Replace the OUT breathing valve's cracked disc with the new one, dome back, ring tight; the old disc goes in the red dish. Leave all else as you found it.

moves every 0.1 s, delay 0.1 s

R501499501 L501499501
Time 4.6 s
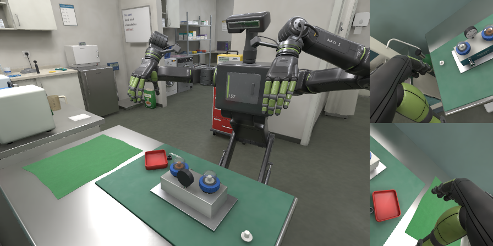C523 R462553440500600500448500415096t515488623i521606624m504606625r487607622l472604602e450543522 L560548389500600500554500584096t515512623i521394624m504394625r487393622l472396602e644528400

hold
Li501500500r500511501l500502501
Li502500500m501500500r500542494l502524507
Li502500500m502500500r502563467l506554496
Lr503551448l507561468
Ll505539455
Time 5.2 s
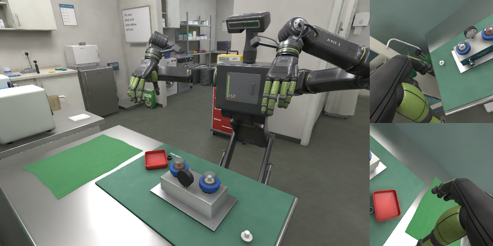C523 R462553440500600500448500415096t515488623i521606624m504606625r487607622l472604602e450543522 L560548389500600500554500584096t515512623i523395624m505394625r488450602l476438606e644528400

Ll501511465
Ll500500486
Lt500499500i501501500m500501500r500499495l500499493
L496501500500503500500t500488501i500515501m500512500
L488505499500507500500i500515501
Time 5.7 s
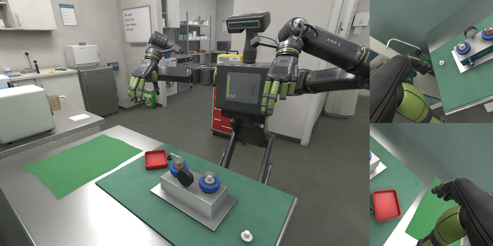C523 R462553440500600500448500415096t515488623i521606624m504606625r487607622l472604602e450543522 L560548389500600500554500584096t515511623i524396625m506395625r490460568l478462561e644528400

L476511498500513500500t500486501i500513500m500512500
L464516496500520500500t500495500i500504500
L457519495500524500500t500494500i500503500m500505500
L453521495500526501500t500496500m500505500
L453521495499526501500t500493500i500504500m500503500r500500499
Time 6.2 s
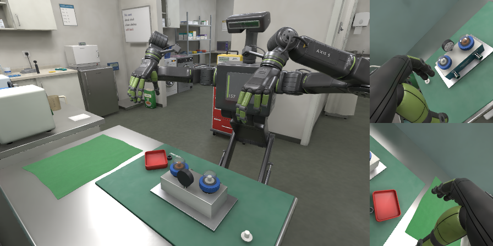C523 R462553440500600500447500415096t515488623i521606624m504606625r487607622l472604602e450543522 L542556387501600501578499562070t515496624i523412625m506410625r490460566l478461559e635533397

L453521495499527501500t501481499i500510500m500508499r500500497l501499498
L453521495500527500500t500493500i500504500m500504500r500500499l500499500
L452521495500527501500t500505500i500497500m501500500r500500501l500500501e457513500
L452521495500527501500
L453521495499526501500m500497500
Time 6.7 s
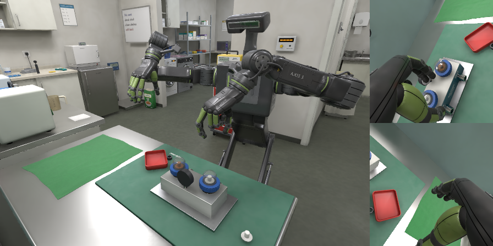C523 R461553440500600500447500415096t515488623i521606624m504606625r487607622l472604602e450543522 L516568384501600501599499517058t515488624i523416625m506415625r490460566l478461559e615540394

L456519495499525501500
L462517495500522501500
L467515496500519501500
L474511498499515501500
L482508498499511500500
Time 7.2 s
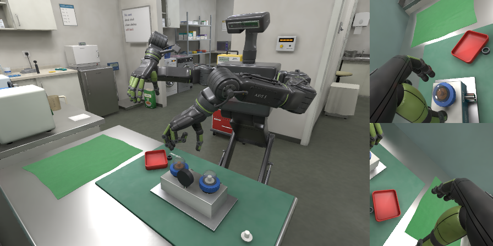C523 R461553440500600500447500415096t515488623i521606624m504606625r487607622l472604602e450543522 L493578381500600501597500474065t515493624i523413625m506413625r490460566l478461560e581546405

L492503499499506500500
hold
hold
hold
hold
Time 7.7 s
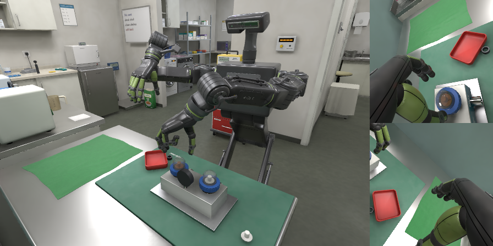C523 R462553440500600500448500415096t515488623i521606624m504606625r487607622l472604602e450543522 L491579381500600500595500469065t515493624i523413625m506413625r490460566l478461560e575544409

hold
L502498502
L503498502
hold
hold
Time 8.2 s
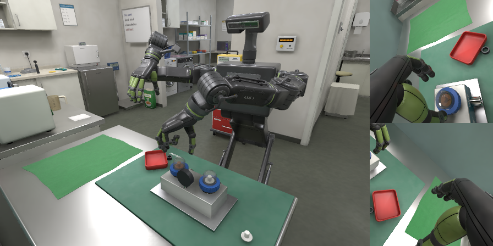C523 R461553440500600500447500415096t515488623i521606624m504606625r487607622l472604602e450543522 L491579381500600500595500469065t515493624i523413625m506413625r490460566l478461560e576545408

hold
L502500501t500499500i500501500m500501500
L502507499
L502517496501500501500
L502525497
L502529499
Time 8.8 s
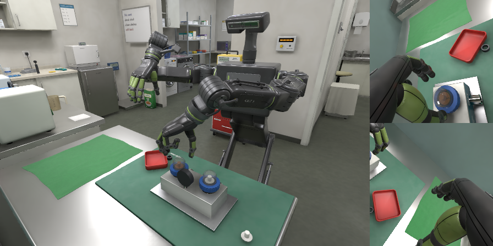C523 R461553440500600500448500415096t515488623i521606624m504606625r487607622l472604602e450543522 L491583380500600500595500469063t515492624i523414625m506414625r490460566l478461560e576547408

L502524501
L502517501
L502508501
L502502501
hold
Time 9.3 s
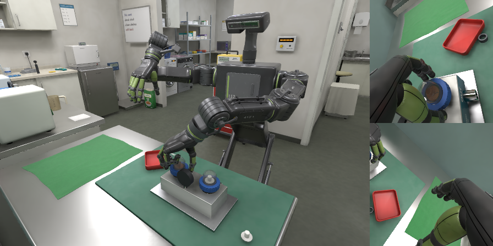C523 R461553440500600500448500415096t515488623i521606624m504606625r487607622l472604602e450543522 L491594380500600501595501469063t515492624i523414625m506414625r490460566l478461560e577553407

Lt500495500i500505500m500505500
hold
Lt500495500i500505500m500505500
Lt500501500i500505500m500505500
Lt500496500i500502500m500502500
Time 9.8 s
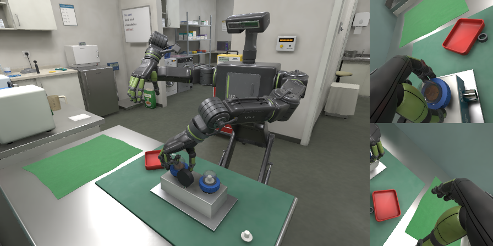C523 R461553440500600500448500415096t515488623i521606624m504606625r487607622l472604602e450543522 L491594380500600501595501469054t515488624i523419625m506419625r490460566l478461560e577554407

Lt501478497i499509499m500509498r500500498l501499498
Lt503461490i499517497m500516495r500500497
Lt504455486i498521496m500520494l501500497
Lt503460488i498519496m500518495r500500497l500500497
Lt502463489i498520496m499519495r500500497
Lt501470492i499516497m500515496r500500497l500500498
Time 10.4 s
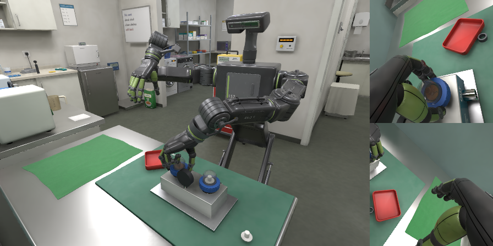C523 R462553440500600500448500415096t515488623i521606624m504606625r487607622l472604602e450543522 L491595380500600501595501469049t516485624i524421625m506421625r490460563l479461556e577554407

Lt500478496i499512499m500511498r500500497l501499498
Lt500484498i499508499m500508499l501499498
Lt500489499i499505499m500505499r500499497l500499498
L501499500500497500500t500491499i499504499m500504499l500500498
L502499500500492500500t500492500i500503500m500503500l500499499
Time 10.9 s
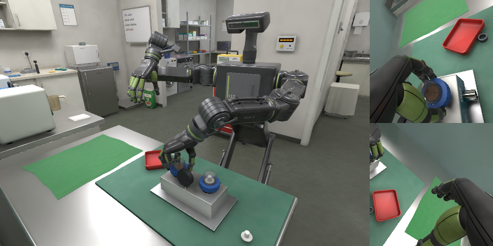C523 R461553440500600500448500415096t515488623i521606624m504606625r487607622l472604602e450543522 L491594380500600501595501469051t516487624i524422625m506421625r491460559l479459553e577554407

L502499500499479500500t500487499i499505500m500505499r499498500e522501486
L502499500499466500500t502479497i499509499m500509498
L502499500500461500500t505471494i498514498m499514496r499499500
L502499501501459501500t508473495r500499499l500500499
Re500500501 L501499502500457501500t512477496i498512498m499511497e503494498
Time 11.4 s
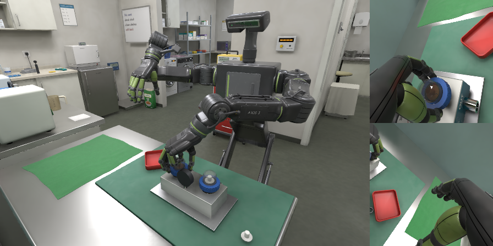C523 R462553440500600500448500415096t515488623i521606624m504606625r487607622l472604602e450543522 L491594380500600500599500512049t508485624i525422625m507421625r490458558l479458552e588553401

Re500499501 L501499501500454500500t507489499i499506499m500506499e491501504
L501498501500450500500t499500500i500501500m501500500r500501501l500500501
L500498502500455501500t496502499i500499500m501498500
L500498502499472500500t497503500i500497500m500496500
L501498501500489500500t502507500i500493500m500493500r500500502l501500501
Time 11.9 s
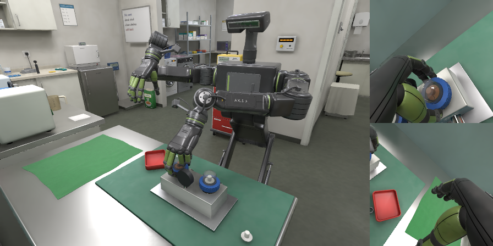C523 R461553440500600500448500415096t515488623i521606624m504606625r487607622l472604602e450542523 L491594380499600500559500580052t508487624i525420626m507420625r490458558l478458552e584551403

L502499500500500500500t505506501i499494500m500493500r500502503l501502503
L502500500500514499500t505505500i499494500r500502504l500501503
L501500501501534499500t504502500i499497500r500502503l500502505
L502499500501546500500t503501500r500500502e520506490
L502499500500546501500r500500502l501501503e513502493
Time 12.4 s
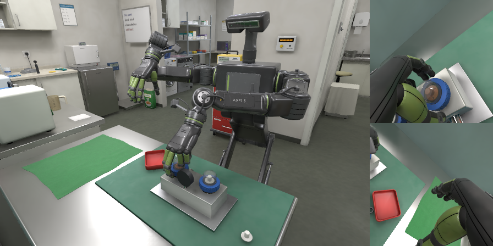C523 R461553440500600500448500415096t515488623i521606624m504606625r487607622l472604602e450542522 L491594380500600500571499571067t513494624i524412626m507412625r490460562l478460556e585552402

L501498500500543501500t501498500m500501500r500499504l501500502
L501498501500542500500t501495500i500501500m500502500r500500503
L501499502500541500500t501486500i500506500m500506500r500499500l500500499
L501499500500540500500t501494500i500503500m500503500r500499500l500500499
L502499500500530501500t500501500m500502500r500500501l500500501
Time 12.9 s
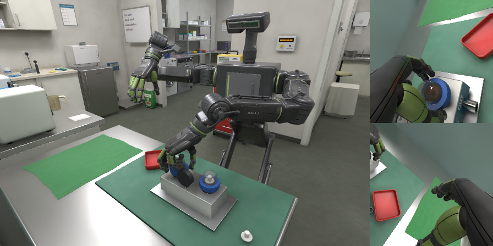C523 R461553440500600500448500415096t515488623i521606624m504606625r487607622l472604602e450543522 L491594380500600500600500498060t515489624i524414626m507415625r490460566l479461559e585555402

L501499501500517501500i500505500m500504500l500500501
L502499501500507500500i500505500
L502498501t499500500
L502498500499498500500t500483499i499505500m500506499r500500498l500500499
L502499500499493500500t502467494i499513498m499514497r500500497l501500497
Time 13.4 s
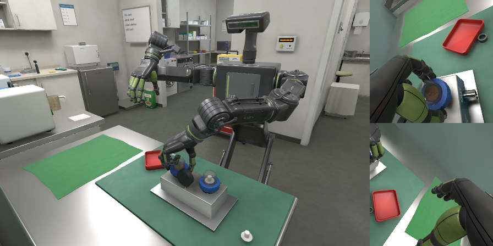C523 R461553440500600500447500415096t515488623i521606624m504606625r487607622l472604602e450543522 L491594380500600501595501469055t515490624i524420626m507420625r490460566l479461560e577554408

L502499500500481500500t503464492i499515497m499515496r500500497
L501499501500469500500t502472494i499512498m499512497r500500497l501499497e526499484
L501499501500462500500t502478496i499510499m500510498r500500497l501500497
L502499501500459500500t501485498i499506499m500507499r500500497l500500498
Re500500499 L501499501500458501500t501489499i499505500m500505500r500500497l500500498e505501498
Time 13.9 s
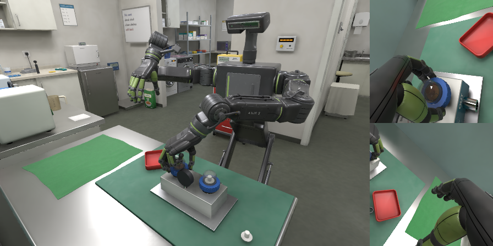C523 R462553440500600500448500415096t515488623i521606624m504606625r487607622l472604602e450543522 L491594380500600500599500517050t515486624i524421625m506421625r490460561l479461555e589552401

L501500501500456501500t501493500i500503500m500504500r500500497l500500498
L501499500500453500500t501495500i500502500m500503500r500499498l500499498
L501499500500454500500t501496500m500502500l500499499
L501499500500468500500t500498500i500501500m500501500r500500501l500500501
L501499500500484500500t500501500i500499500m500499500
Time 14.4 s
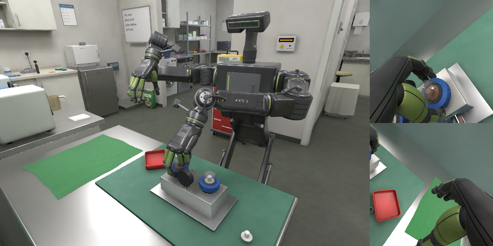C523 R461553440500600500448500415096t515488623i521606624m504606625r487607622l472604602e450543522 L491594380500600500562500578052t514488625i524420626m506420626r491459558l479460553e584551403

L502499500500494500500t501503500i500496500m500497500
Lt501505500i499494500m500494500r500500501
Lt501505500i500495500r500500502l500500502
Lt501502500l500500503
L501499501r500500502l500500503
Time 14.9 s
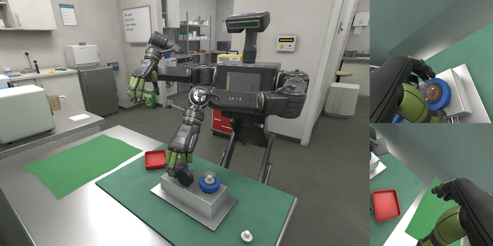C523 R461553440500600500448500415096t515488623i521606624m504606625r487607622l472604602e450543522 L491594380500600500550500587063t514493625i524415626m506415626r491460560l479460554e582551404

L501499501500503500500r500500502l500500503
L501499501500510500500t500501500i500498500m500498500
L502499500501528500500r500500502l500500502
L502500500501544500500r499500502e521505489
L503500500500548500500
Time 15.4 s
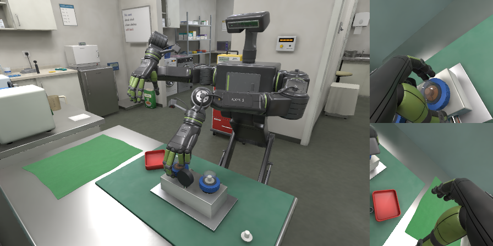C523 R461553440500600500448500415096t515488623i521606624m504606625r487607622l472604602e450543522 L491594380500600500566500575066t515494625i524413626m506413626r491460563l478460558e585552403

L501498501500545501500r500500502e506503497
L501498501501542501500t500499500m500501500
L501497500500541501500t501488500i499505500m500506499r500500499l501500499
L501499500500541500500t500497500i500501500m500502499r500499500l501501500
L501500500500534500500t501486499i499508500m500508499r500499498l501500499
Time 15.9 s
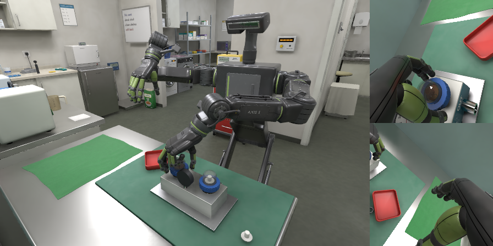C523 R461553440500600500448500415096t515488623i521606624m504606625r487607622l472604602e450543522 L491594380500600501600500495058t515489625i523415626m506416625r490460565l479460559e583555404

L501499502500521501500t502473494i499515498m500514497r500500497l500500497
L502498501499509500500t503457487i498522496m499521494r500500497l500500497
L501498501499503500500t502462489i499516497m500516495r500500497l501500497
L501498501499499500500t501467491i499517497m500517496r500500497l501499498
L501498501499495500500t500475495i500513499m500513498l501499498
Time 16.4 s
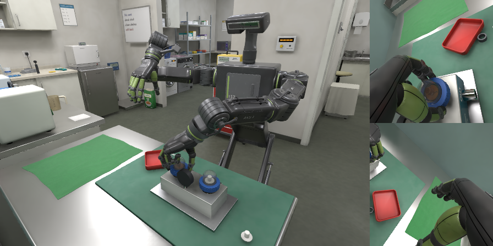C523 R462553440500600500448500415096t515488623i521606624m504606625r487607622l472604602e450543522 L491595380500600501595500469049t517485624i523421625m506420624r490460562l479461556e577554408

L501498500499485500500t499484497i500508499m500509499r500500497l500500498
L501498500499472500500t499491499i500504500m500505500l500500498
L502499500500463501500t499494499i499501500m500503500r500499497l500500498e528499485
L502499500500460501500t499495500r499499499l500499499
L502499500500459500500t500496500i499501500m500503500r499498500l500499500e508495496
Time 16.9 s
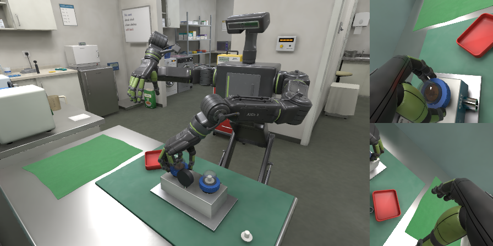C523 R461553440500600500448500415096t515488623i521606624m504606625r487607622l472604602e450543522 L491594380500600500600500505052t515487624i524421625m506420625r491460558l479460553e587555402

L502499500500457500500r500499502l500500502e497501501
L502499500500453500500t501492499i500503499m500505499
L501499500500451500500t501492499r500500501l500500501
L501498500500463500500t500497500i500502500m500502500r500500499l500500499
L502498500500480501500t500501500i500499500m500499500
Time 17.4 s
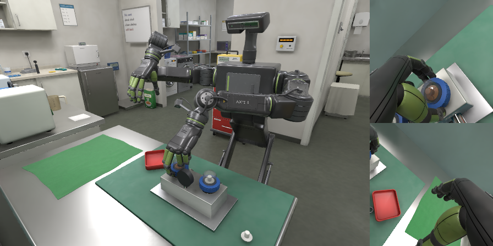C523 R461553440500600500447500415096t515488623i521606624m504606625r487607622l472604602e450543522 L491595380500600500565500576052t515487624i524420625m506420625r490458559l479460554e584553403

L502499500500495500500t500503500i500497500m500497500l500500499
L502499500500505500500t500501500i500499500m500499500
L501499501500523500500t500502500i500498500m500498500
L501500501500541500500t500506500i500494500m500494500r500501502l500500502e519503489
L502499500500548500500t500505500l501502503
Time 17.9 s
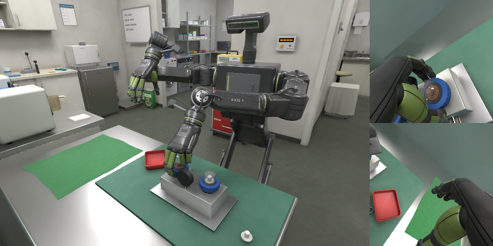C523 R461553440500600500448500415096t515488623i521606624m504606625r487607622l472604602e450543522 L491594380500600500563500578057t515489624i524418625m506418625r490458558l478459553e584553403

L502498500501545500500m500496500l501502503e509503497
L501498501501542501500t500499500i500501500m500501500r500500502l501501503
L500498501500541501500r500500502
L501501501500541500500l500500502
L501497500500537501500t500495500i500506500m500505500r500501505l500500503
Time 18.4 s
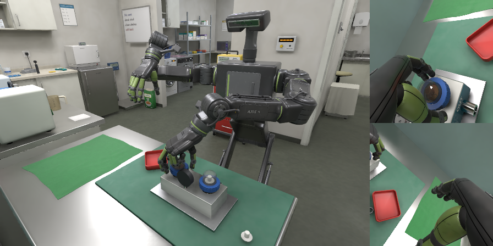C523 R462553440500600500448500415096t515488623i521606624m504606625r487607622l472604602e450542523 L491595380500600501600500507065t515493624i524414625m506413625r490459562l479461557e587555402

L502498501500525501500m500505500
L502499501499512500500t500496500i500506500m500505500
L502499500499504500500t500498500i500501500m500501500
Lt500486499i499505500m500505499r500499498l500500499
L502499500500496500500t501471495i499512499m500512497r500500497l501500497
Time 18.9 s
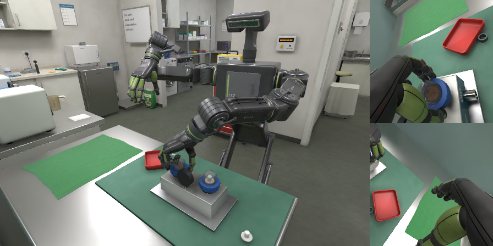C523 R461553440500600500448500415096t515488623i521606624m504606625r487607622l472604602e450542522 L491594380500600500595500469055t516490624i524420625m506419626r490460566l479461560e577554408

L502499501500489500500t502465492i498516498m499515496
L501499500499476500500t502471494i498513498m499512497r500500497l501499497
L501499500499465500500t502475495r500500497l501500497e526499484
L501499500500460501500t501484498i499509499m500508499
Re500502498 L501499500500459501500t501488498i500507499m500506499r499500497l500500498e512496494
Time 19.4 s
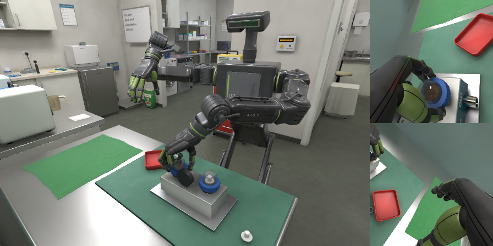C523 R462553440500600500447500415096t515488623i521606624m504606625r487607622l472604602e450543522 L491594380500600500600500500050t515486624i523421625m506421625r491460562l479461556e586555402

L501499500500458500500t501492500i500505500m501504500l500500498e500503501
L501499500500455500500t501494500i500504500m500503500r500499497l500499498
L501499500500451500500t501495500i499503500m500502500r500499499l500499499
L502499500499458500500t501497500i500501500m500501500
L502499500499475501500t500499500i500500499m500500499r500501501l500501501
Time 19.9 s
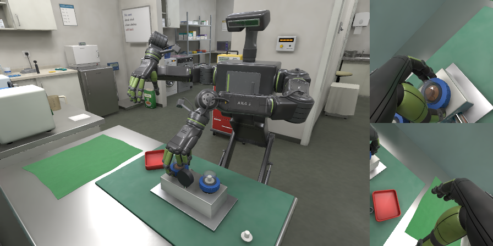C523 R461553440500600500448500415096t515488623i521606624m504606625r487607622l472604602e450543522 L491594380500600501569499573052t515488625i524421626m506421626r490460558l479460553e585553403

L502499500500489500500t500502500i500498500m500498500l500501501
Lt500504500i500496500m500496500
Lt500505499i500493500m500494500r500500502l500500502
Lt500503500i500495500m500496500r500500504l500500504
Lr500500503
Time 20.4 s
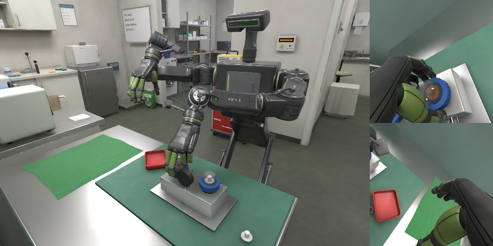C523 R462553440500600500448500415096t515488623i521606624m504606625r487607622l472604602e450543522 L491594380500600500550500587060t514492624i524417625m506416625r491461560l478461554e581553405

L501499501500502501500t501499500r500500502l501500503
L501499501500505501500r500500502
L502499500500517500500t500501500i499498500m500498500l500500502
L502499501500536499500t500502500
L502499501501547500500r500499501l500500501e520499490
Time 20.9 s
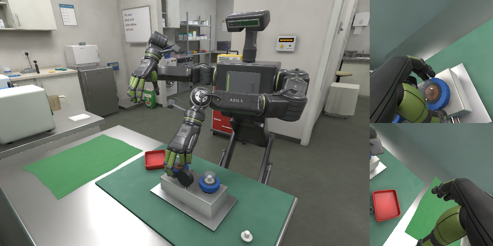C523 R461553440500600500448500415096t515488623i521606624m504606625r487607622l472604602e450543522 L491594380500600500560500580064t515492624i524414625m506414625r491461564l479461559e583553404

L501499500501546501500e512491493
L501497500500543501500t500498500i500502500m500501500r499499501
L501498501500542501500t500495500m500502500
L500497501500541501500t500498500i500501500m500501500r500500501
L501500500500539500500t500496500i500504500m500505500
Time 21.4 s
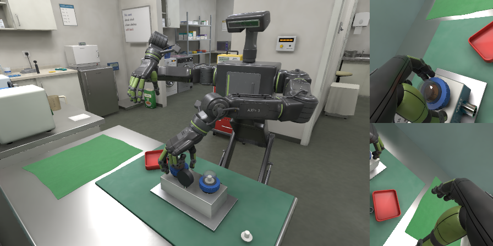C523 R461553440500600500447500415096t515488623i521606624m504606625r487607622l472604602e450543522 L491594380500600500599500512064t515492624i523414625m506413625r490460566l479461560e588554401

L502499500500529500500t500495500i500505500m500505500
L502498501500516501500m500505500
L502498501499506501500t500498500i500501500m500501500
L502499501499501500500t501485499i500506500m500506499r500500498l500500499
L502499500499497500500t502470494i499513498m500513496r500500497l500500497
